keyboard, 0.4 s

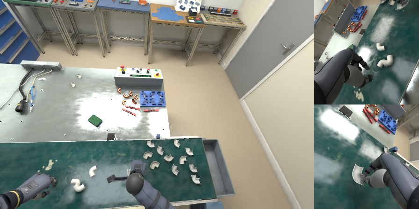R -19 817 85, 0 97 -23, 5 22 97, 0, tips 15 42 125, 16 55 126, 6 44 69, -10 40 61, -21 40 56. L -375 733 8, -6 99 -9, -47 -11 -88, 5, tips 15 -33 124, 15 -61 126, 7 -44 74, -10 -40 66, -21 -39 59. Base. Camera 1011, 11 83 55, 99 -13 0

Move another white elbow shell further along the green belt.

R> d117 f4 w10 e17
